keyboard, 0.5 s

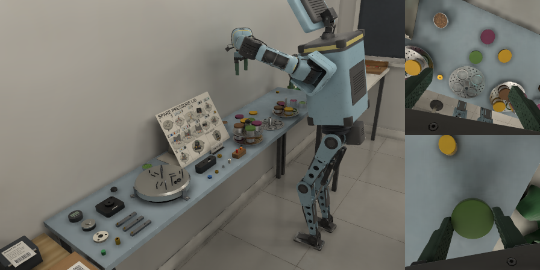R 634 845 2564, -8 100 1, 8 0 100, 57. L 201 558 2050, 0 100 0, 52 0 86, 110. Base. Camera 895, -3 43 90, 100 7 0

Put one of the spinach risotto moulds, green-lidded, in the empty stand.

R> d40 r58 s22 q7 x10
